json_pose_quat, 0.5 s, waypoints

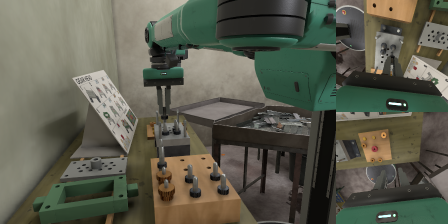R 421 -289 1048, 1 1 -100, 0 -100 -1, 36. L 524 12 986, 0 0 -100, 100 -6 0, 8. Camera 617 655 1141, -15 -96 -24, -99 17 -4
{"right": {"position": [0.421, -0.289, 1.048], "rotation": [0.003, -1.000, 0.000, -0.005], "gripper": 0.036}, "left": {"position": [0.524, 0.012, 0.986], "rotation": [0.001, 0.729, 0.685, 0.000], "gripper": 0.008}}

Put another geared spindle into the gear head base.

{"left": {"position": [0.525, 0.012, 0.976], "rotation": [0.002, 0.729, 0.685, 0.000], "gripper": 0.000}}
